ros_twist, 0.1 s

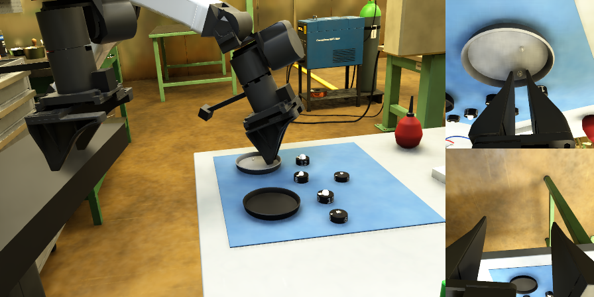R 245 -58 114, 5 0 -100, 6 100 0, 75. L 542 122 18, 39 -14 -91, 35 94 1, 14. Camera 522 -579 312, -9 93 -36, 99 7 -7

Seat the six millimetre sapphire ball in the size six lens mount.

right_twist: {linear: {x: 0.000, y: 0.000, z: 0.000}, angular: {x: 0.00, y: 0.00, z: 0.00}}
right_gripper: {position: 0.075}
left_twist: {linear: {x: 0.000, y: 0.000, z: 0.000}, angular: {x: 0.00, y: 0.00, z: 0.00}}
left_gripper: {position: 0.010}
